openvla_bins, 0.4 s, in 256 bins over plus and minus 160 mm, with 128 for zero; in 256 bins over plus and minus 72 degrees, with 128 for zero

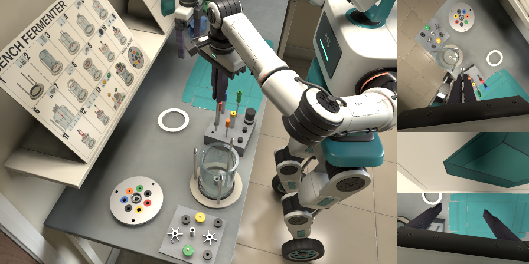R -33 -330 1226, 0 64 77, 41 -70 58, 128. L 56 -101 912, 0 62 78, -63 -61 48, 7. Base. Camera 973, 0 -63 -77

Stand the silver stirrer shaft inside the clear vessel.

128 128 128 128 128 128 255 130 193 108 128 116 113 0 128 128 128
